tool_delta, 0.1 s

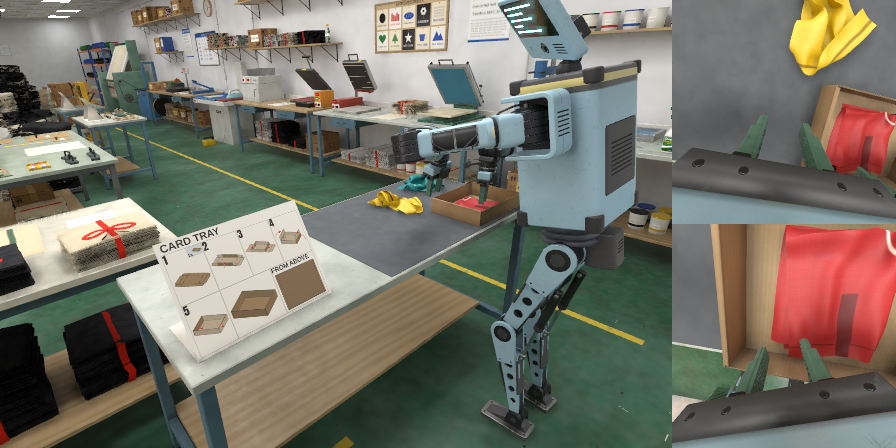R 569 593 1561, -7 99 -7, 48 10 87, 44. L 357 531 1520, -7 98 21, 77 -8 63, 44. Base. Camera 1474, -2 40 92, 100 5 0

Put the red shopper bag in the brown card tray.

R500496507498498471497 L500500500 B500500500
